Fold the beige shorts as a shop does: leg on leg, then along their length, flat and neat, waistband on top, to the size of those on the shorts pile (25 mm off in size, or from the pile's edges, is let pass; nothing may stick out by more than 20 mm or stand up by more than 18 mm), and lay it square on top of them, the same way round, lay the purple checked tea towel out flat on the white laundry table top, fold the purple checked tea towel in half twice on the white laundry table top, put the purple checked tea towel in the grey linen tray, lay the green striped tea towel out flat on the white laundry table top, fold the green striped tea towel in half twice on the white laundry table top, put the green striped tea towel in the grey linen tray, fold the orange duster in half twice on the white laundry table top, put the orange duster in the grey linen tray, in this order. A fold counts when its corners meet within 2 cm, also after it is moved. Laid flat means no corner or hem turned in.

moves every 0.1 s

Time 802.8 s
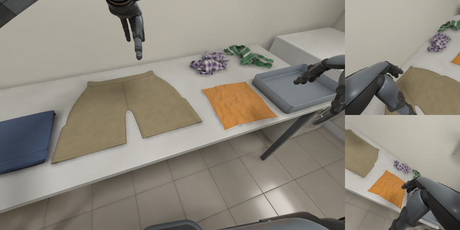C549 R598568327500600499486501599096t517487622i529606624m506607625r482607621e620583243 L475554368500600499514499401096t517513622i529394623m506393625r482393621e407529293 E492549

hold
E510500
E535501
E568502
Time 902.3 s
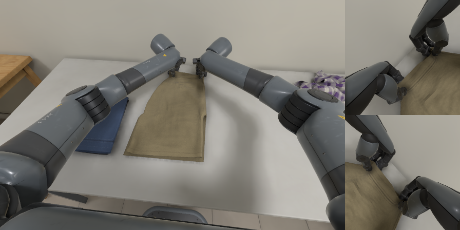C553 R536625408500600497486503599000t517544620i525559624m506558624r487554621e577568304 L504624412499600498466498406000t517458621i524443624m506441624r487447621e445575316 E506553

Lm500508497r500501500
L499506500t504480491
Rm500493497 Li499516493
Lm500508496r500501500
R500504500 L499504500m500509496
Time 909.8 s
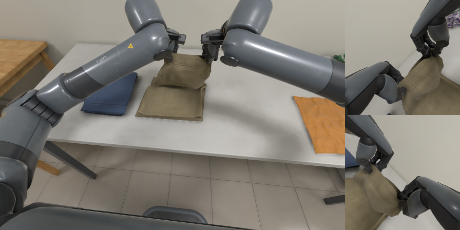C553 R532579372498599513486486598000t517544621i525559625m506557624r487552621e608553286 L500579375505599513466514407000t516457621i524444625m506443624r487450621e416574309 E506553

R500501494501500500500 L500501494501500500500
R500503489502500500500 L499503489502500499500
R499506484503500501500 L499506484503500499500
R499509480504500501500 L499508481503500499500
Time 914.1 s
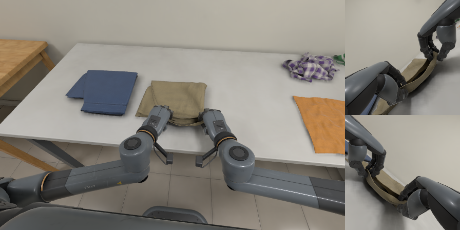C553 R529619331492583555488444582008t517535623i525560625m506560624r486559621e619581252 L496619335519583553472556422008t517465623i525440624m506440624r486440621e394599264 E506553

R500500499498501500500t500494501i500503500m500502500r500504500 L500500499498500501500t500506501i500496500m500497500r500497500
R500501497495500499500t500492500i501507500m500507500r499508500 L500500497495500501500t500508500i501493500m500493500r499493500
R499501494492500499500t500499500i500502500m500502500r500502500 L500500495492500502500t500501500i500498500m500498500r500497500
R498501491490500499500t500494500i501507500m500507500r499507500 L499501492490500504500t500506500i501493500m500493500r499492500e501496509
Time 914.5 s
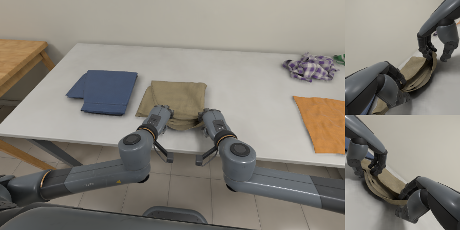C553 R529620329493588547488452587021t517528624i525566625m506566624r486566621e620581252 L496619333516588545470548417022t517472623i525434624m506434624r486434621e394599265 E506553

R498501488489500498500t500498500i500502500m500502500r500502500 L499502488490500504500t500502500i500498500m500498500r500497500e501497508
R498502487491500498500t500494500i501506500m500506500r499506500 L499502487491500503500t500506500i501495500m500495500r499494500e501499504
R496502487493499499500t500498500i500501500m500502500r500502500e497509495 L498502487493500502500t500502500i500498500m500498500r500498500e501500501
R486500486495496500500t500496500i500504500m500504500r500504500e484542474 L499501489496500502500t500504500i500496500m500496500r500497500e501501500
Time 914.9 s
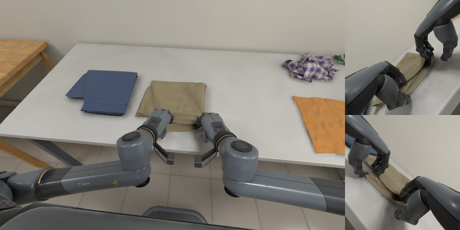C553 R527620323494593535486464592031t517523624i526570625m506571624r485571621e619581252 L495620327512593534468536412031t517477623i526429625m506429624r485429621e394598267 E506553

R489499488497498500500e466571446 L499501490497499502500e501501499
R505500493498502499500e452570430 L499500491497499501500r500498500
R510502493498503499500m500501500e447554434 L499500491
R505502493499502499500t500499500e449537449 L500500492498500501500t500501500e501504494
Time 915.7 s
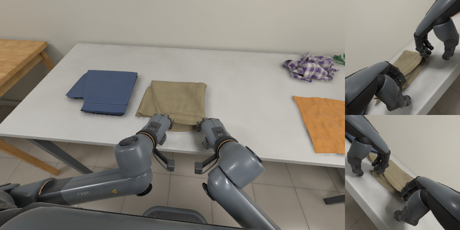C553 R528621318496595531487469594035t517521624i526573625m506573624r485573621e586616216 L495621322510595530468531411036t517479623i526427625m506427624r485427621e397603262 E506553

hold
hold
hold
hold
R499500499 L501500499
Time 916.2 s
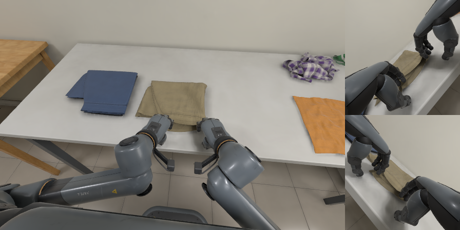C553 R528621318496595531487469594035t517521624i526573625m506573624r485573621e586616216 L495621321510595530468531411036t517479623i526427625m506427624r485427621e397603261 E506553

hold
hold
R500498500e485505492 L502493499500501500500e528532460
Re480506490 L501487499499501500500e565555420
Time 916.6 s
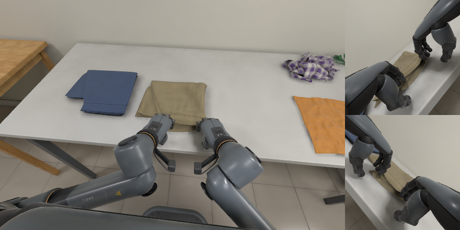C553 R527621318495595530487469594035t517521624i526573625m506573624r485573621e584617214 L496619321511595529467531411036t517479623i526427625m506427624r485427621e402609254 E506553

L495489500e565539429
L495495501500499501500
Le509503491
L499501501
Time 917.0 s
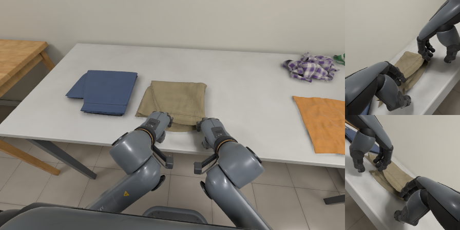C553 R528621318496595531487469594035t517521624i526573625m506573624r485573621e581617213 L494617321510595529468531410036t517479623i526427625m506427624r485427621e418619236 E506553

hold
hold
hold
L500500501
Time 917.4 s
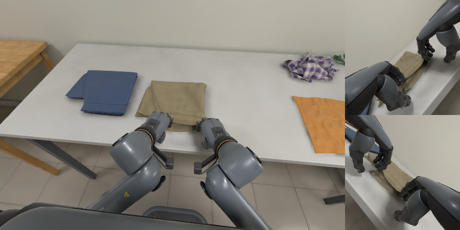C553 R527621318496595531487469594035t517521624i526573625m506573624r485573621e581617213 L494617321510595529468531410036t517479623i526427625m506427624r485427621e418619236 E506553

L500500501
R501500500
L501500500
hold
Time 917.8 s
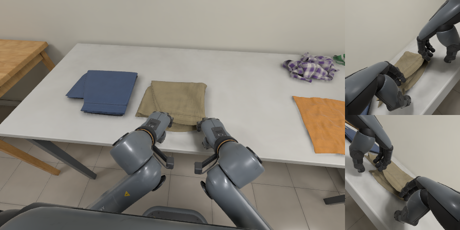C553 R528621318496595531487469594035t517521624i526573625m506573624r485573621e581617213 L494617322510595529468531410036t517479623i526427625m506427624r485427621e419619236 E506553

hold
hold
R500495500e499496500 L500495500e499495500
R500487500e499488500 L500487500e499487500
R500479500e499482501 L500479500e500481501
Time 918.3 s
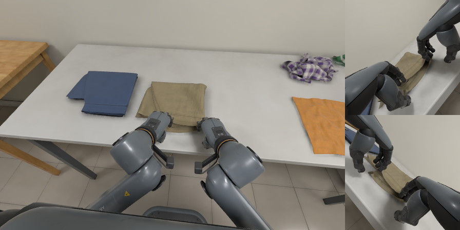C553 R528620318496595531487469594035t517521624i526573625m506573624r485573621e581617213 L494617322510595529468531411036t517479623i526427625m506427624r485427621e419619236 E506553

R500475500e499480503 L500475500e501480502
R500475500e499480503 L500475500e502480502
R500477500e500480501 L500478500e501480500
R500480500e500480500 L500480500e499480499
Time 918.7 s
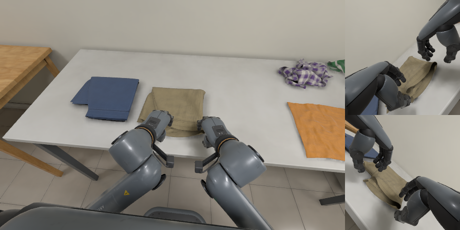C553 R528619318496595531487469594035t517521624i526573625m506573624r485573621e581618214 L494615322510595529468531411036t517479623i526427625m506427624r485427621e419620237 E506553

R500485500e501479497 L500485500e497479497
Re501485496 L500493500e497485496
R500499500
hold
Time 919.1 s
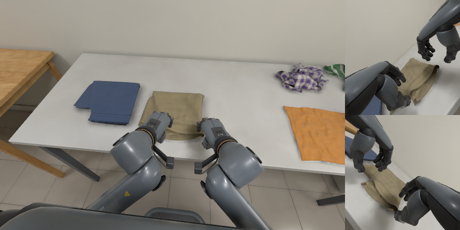C553 R528621318496595531487469594035t517521624i526573625m506573624r485573621e581617213 L494617322510595529468531410036t517479623i526427625m506427624r485427621e419619236 E506553

hold
hold
R504497506499500500500t500499500i500501500m500501500r500501500 L497497507t500501500i500499500m500499500r500499500
R510494514498500500500t500497500i500503500m500503500r500503500 L493495515498500501500t500503500i500497500m500497500r500497500
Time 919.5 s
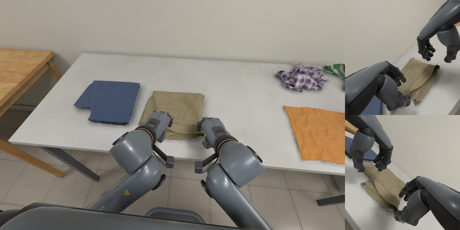C553 R528620319496595530487469594036t517521624i526573625m506573624r485573621e581618215 L494616323510595529468531411036t517479623i526427625m506427624r485427621e419619237 E506553

R516492523496500499500 L490494525496500501500
R519491528495500499500 L487493531496500501500t500503500m500497500
R520490530495500499500t500497500i500503500m500503500r500503500 L485492533495500502500t500503500i500497500m500497500r500497500
R519490529495500499500 L484492532495500502500
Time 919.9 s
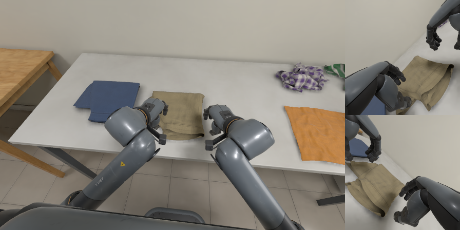C553 R536617330497597524486476596042t517518624i526576625m506576624r485576621e583619228 L489614335508597523467524409042t517483623i526424625m506423624r485424621e421620249 E506553

R518490529495501499500t500496500i500503500m500504500r500504500 L484492532496499501500t500503500i500496500m500497500r500497500
R517490529495502500500t500498500m500502500r500502500 L483493532495498501500i500498500
R517491528495503500500t500496500i500503500m500503500r500503500 L482494532495497502500t500504500i500497500m500497500r500497500
R516492528495503499500t500498500 L481494531495497502500t500503500
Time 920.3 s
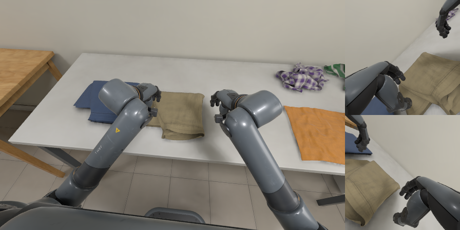C553 R544613342497599515489484598048t516515624i526579625m506580624r485579621e583618244 L481611349506599515468516407049t517486623i527421625m506420624r485421621e423618263 E506553

R516492528495503499500t500496500i500504500m500503500r500504500 L480494530495497502500t500504500i500497500m500497500r500496500
R515492527495503499500t500498500i500502500r500502500 L480494530495497502500t500502500r500498500
R514492527495503499500t500496500i500503500m500503500r500503500 L480495531495497502500t500503500i500497500m500497500r500497500
R513493526495503499500t500498500 L480495530495497501500
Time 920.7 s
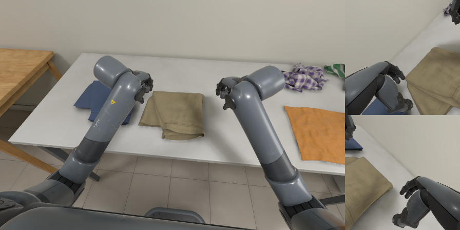C553 R551610354499600507493493599055t516511624i527582625m506582624r484583621e583614259 L472609363502600507472507404055t517489623i527418625m506417624r484417621e424614275 E506553

R511494523495503500500t501497500i500503500m500503500r500503500 L480496526496497501500t500503500i500497500m500497500r500497500
R510494520496502500500 L482497522497498501500
R507495515498502499500t500498500i500502500m500502500r500502500 L487497516498498501500t500502500i500498500m500498500r500498500
R505497510499502499500 L491498511498499501500
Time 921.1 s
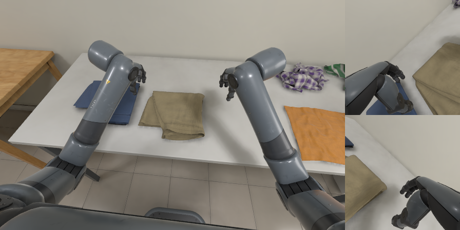C553 R555607363500600501496499600060t517509624i527585625m506585624r484585621e583609268 L465607372501600501475501403060t517492623i527415625m506415624r484415621e424610283 E506553

R503499504499501500500t500499500i500501500m500501500r500501500 L496499506i500499500
R501499501
hold
hold
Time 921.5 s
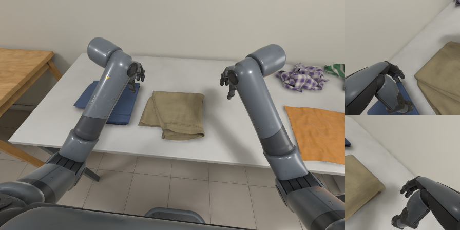C553 R556607364500600499497501600061t517508624i527586625m506586624r484586621e583608270 L464607374500600500475500403061t517492623i527414625m506414624r484414621e424609284 E506553

R495504504 L503504503500499500500
R490509509499501500500t500501500i500499500r500499500 L507508507t500499500i500501500r500501500
R485513514m500499500 L511512511499498501500m500501500
R480516518499501500500t500502500i500498500m500498500r500498500 L515516514498498501500t500498500i500502500m500502500r500502500
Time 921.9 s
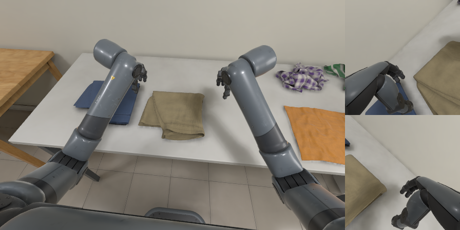C553 R552611368500600498498502600061t517508624i527585625m506586624r484586621e580608272 L467610377500600499477499403061t517492623i527415625m506414624r484415621e426609286 E506553

R479517520498502500500t500504500i500498500m500499500 L516517514498498500500t500495500i500502500m500501500
R479517520498502500500t500502500i500498500m500498500r500498500 L516517514498498500500t500498500i500502500m500502500r500502500
R478517520499502500500t500503500i500498500m500499500 L516517514498498500500t500497500i500502500m500501500
R479517520499502500500t500506500i500496500m500497500r500498500 L516517515499498501500t500494500i500504500m500503500r500502500
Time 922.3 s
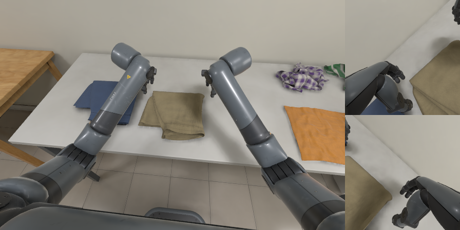C553 R542618377500600495501505600056t517511624i527583625m506584624r484584621e574606279 L474618383499600495480495402056t517489623i527417625m506416624r484416621e431607290 E506553

R479517519498502500500t500501500i500499500m500499500 L516517515499498501500t500499500i500501500m500501500
R479517519499502500500t500504500i500497500m500498500r500498500 L516517514499498500500t500495500i500503500m500502500r500502500
R481515517499502500500t500498500i500501500 L514515513499498500500t500502500i500499500
R483513514i500499500m500498500e493490512 L512513511499498500500i500501500
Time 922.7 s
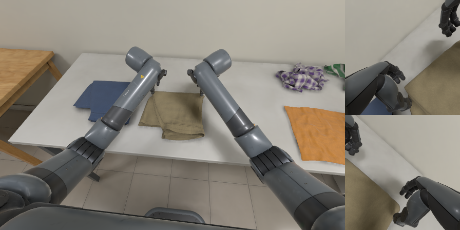C553 R533626385500600492504508600050t517514624i527581625m506582624r484582621e567602285 L481626389498600493483493402050t517485624i527419625m506418624r484418621e437605294 E506553

R488509511500501500500i500501500m500499500e497491510 L509509508499499500500i500499500m500501500
R493506508500501500500t500499500 L507506505
R495503503 L504503503500499500500
hold
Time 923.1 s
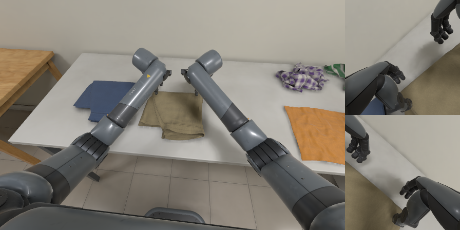C553 R529629388500600492505508600052t517513624i527581625m506581625r484582621e565599288 L484629392498600492485491402052t517487624i527419625m506419624r484419621e439604296 E506553

hold
hold
R501500500
hold
R500501500t500501500i500499500m500499500r500499500 L500501500i500501500r500501500
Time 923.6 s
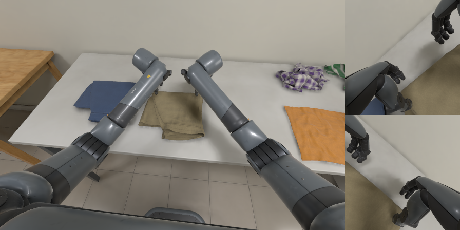C553 R529629388500600492505508600052t517513624i527581625m506581625r484582621e565599288 L484629392498600492485492401052t517487624i527419625m506419624r484419621e439604296 E506553

R500504500500501500500e504498500 L500503500
R501507499t500502500r500498500e505499500 L500507501t500498500r500502500
R502510499500501500500t500506500i500497500m500498500 L499510502500499500500t501494500i500503500m500502500
R501512498499502501500t500501500i500499500m500499500r500498500 L499511502t500499500i500501500m500501500r500502500
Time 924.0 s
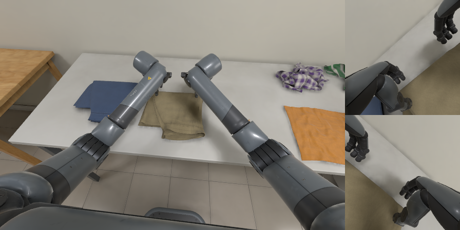C553 R530633388500600492506508599047t517516624i527579625m506580625r484580621e566600288 L483632393499600492486492401048t517484624i527421625m506420624r484420621e440604295 E506553

R500512498t500505500i500497500m500498500 L500511502500499500500t500495500i500503500m500502500
R500511499500501500500t499500500m500498500r500498500 L500511502t499500500m500502500r500502500
R501510499500501500500t500503500m500499500r501494500 L500509502t500498500m500501500
R501508499500501500500t500499500i500499500m500498500r500498500 L500507502t500494499i500504500m500502500
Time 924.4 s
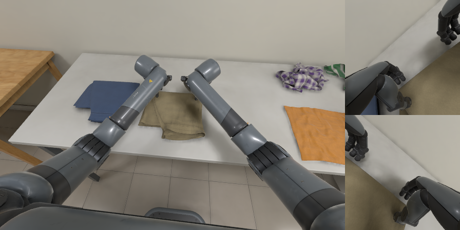C553 R530637388499600491508509599044t517518624i526577625m506578625r485576621e566601286 L483637394499600491487491401044t517483624i526423625m506421624r485422621e440604295 E506553

R501506499500501500500m500499500 L500506501500499500500t500499500i500501500m500501500r500503500
Rt500499500 L500503500t500502500m500502500r500501500
R500501500r500501500 Lm500501500
L500500500
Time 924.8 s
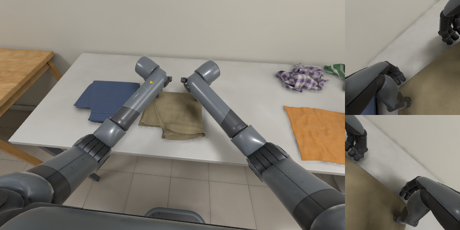C553 R530639387499600491509509599044t517517624i526577625m506577625r485577621e566601286 L483638394499600491488491401043t517483623i526424625m506423624r485424621e441604295 E506553

Lt500501500
hold
R500501499 L500500500
R500502499 L500502500
R500503500 L500503500
R500504500 L500504500
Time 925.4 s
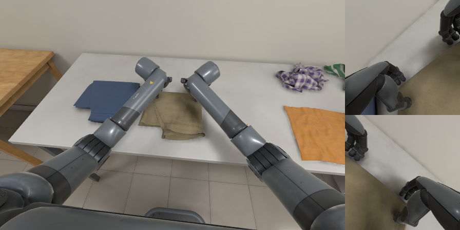C553 R530639387499600491509509599044t517517624i526577625m506577625r485577621e566602286 L483639394499600492488491401044t517483623i526424625m506423624r485423621e441605295 E506553

R500504500 L500504500
R500504500 L500504499
R500503500 L500504499
R500504500 L500504500
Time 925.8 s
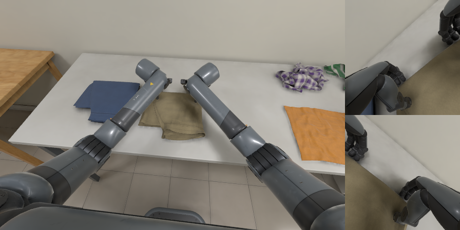C553 R530641387499600491509509599044t517517624i526577625m506577625r485577621e565602286 L483640394499600492488491401043t517483623i526424625m506423624r485423621e441605295 E506553

R500505500
L500503500
R501504500 L500504500
hold
R501505500 L500504500t501501501
L500505500
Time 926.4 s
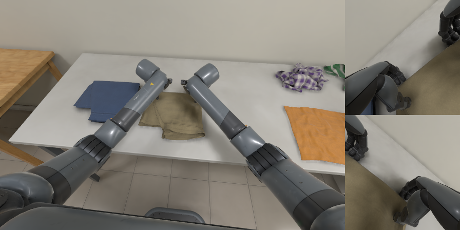C553 R530641388499600491509509599044t517517624i526577625m506577625r485577621e565602286 L484640394499600492488491401043t516483624i526424625m506423624r485423621e441605295 E506553

hold
hold
hold
Rt501499500
hold
Lt502502500
hold
hold
hold
hold
Rt500501500
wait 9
Rt500500501
hold
hold
hold
hold
hold
hold
hold
hold
Rt500500499
hold
hold
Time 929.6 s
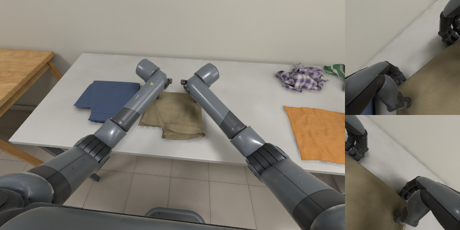C553 R530641388499600491509509599044t517516623i526577625m506577625r485577621e565602286 L484640394499600491487491401044t517483624i526424625m506423624r485423621e441605295 E506553

hold
hold
Rt500500501
hold
hold
Lt501502500
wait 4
Rt500502500i500499500r500496500 Lt500499500i500501500r500504500
Rt500506500i500497500m500498500r500495500 L500506500t500494500i500503500m500502500r500506500
R501506500t500502500i500499500m500499500r500497500 Lt501489498i500506499m500503499
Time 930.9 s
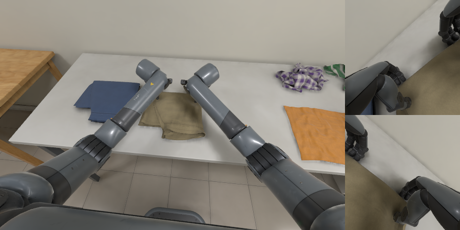C553 R530641388499600491509509599043t517517624i526576625m506577625r485574621e565602286 L484641394499600491487491401043t516483623i526424625m506423624r485426621e441605295 E506553

Rt501507499i500497500m500498500r500497500 Lt501486498i499508499m500504499
Rt500502500m500498500r500499500 L499505501t502484497i499508498m500505499r500502500
Rt500504500m500499500r500497500 Lt502486498i500506499m500504500r500502500
Rt501510498i500495499m500497499 Li500504500m500504500r500503500
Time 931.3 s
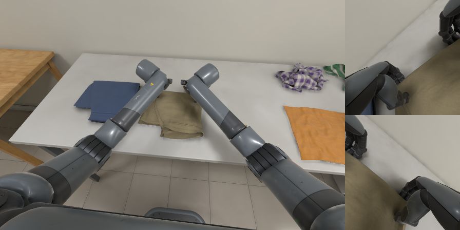C553 R530641388499600491509509599039t517518624i526573625m506575624r485571621e565602286 L484641394499600491487491401023t517471621i525434623m506429624r485430621e441605295 E506553

R501505501t500502500i500499500m500499500r500499500 Lt501496500r500504500
Rt501506499i500497500m500498500r500498500 L500506502t500500501i500500501r500504500
Rt501509499i500495500m500498500r500498500 Lt500501501r500504500
Rt501516497i499491498m500496499r500497500 L499506501t500501501m500501501r500502500
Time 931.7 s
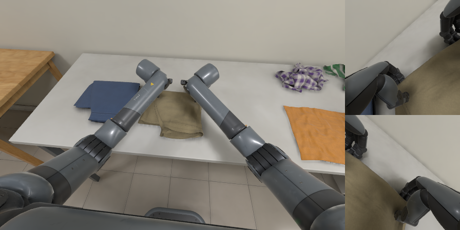C553 R530641388499600491509509599031t517523623i526569624m506572624r485569621e565602286 L484641395499600492488492401022t517471622i525434624m506431624r486435621e441605295 E506553

R501506501t501518497i499491498m500495499 Lt500503501i500498500m500500501r500498500
Rt502519495i499491497m500494498r500497500 L499506501i500499500m500499501r500499500
Rt501514496m500495499r500497500 Lt500498500i500502500m500500499r500502500
R501505502t501513496i499493498m500495499r500496500 Lt501494499i500505499m500501499
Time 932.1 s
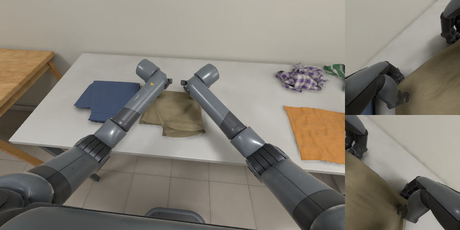C553 R530642388499600491509509599012t518536620i525562622m506566623r486565621e565602286 L484640395499600492488492401022t517471623i525433624m506431624r486435621e441605295 E506553

Rt501510497i500495499 Lt501488497i499508498m500503499
Rt502514496i499492499m500495500r500497500 Lt502481494i499511497m500505499
R501506501 L499505501t502479493i499511497m500506499
Rt502516494i499490497m500495499r500497500 Lt502480493i499511497m500505499r500501500
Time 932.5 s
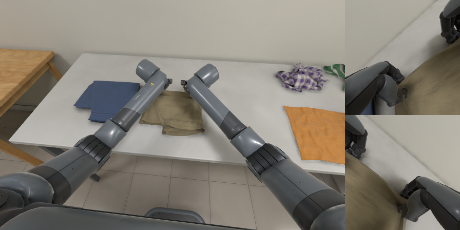C553 R530642388499600491509509599007t518538621i525561623m506563623r486563621e565602286 L484641394499600492488492401007t517460620i525438623m506435623r486437621e441605295 E506553

Rt502516494i499489497m500494499r500496500 L499505501t502484494i499512497m500505499r500502500
Rt502518493i499488496 Lt502484494i499513496m500505499r500503500
R501505500m500494499r500497500 L499506501i499514495m500506498r500503500
Rt502519492i499488496m500494498r500497500 Lt502483493i499515495m500507498r500503500
Rt502519492i499487496m500494498
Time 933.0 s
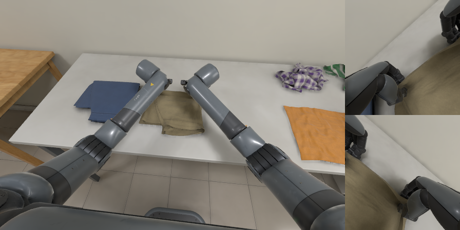C553 R530641388499600492509509599005t518538621i525559623m506561623r486559622e565602286 L484641395499600492488492401005t517459620i525438624m506436624r486440621e441605295 E506553

R500506501m500494498r500497499
Rt502520492m500493498 Lt503482493i499516495m500507498r500502500
Ri499487495r500497499
Rt502521492
R501506500i499486495 Lt503481492i499517494m500508497r500502499
Rt502521491m500493497
Rt502522491r500497500
hold
hold
Ri499485494m500492497 Lm500508497
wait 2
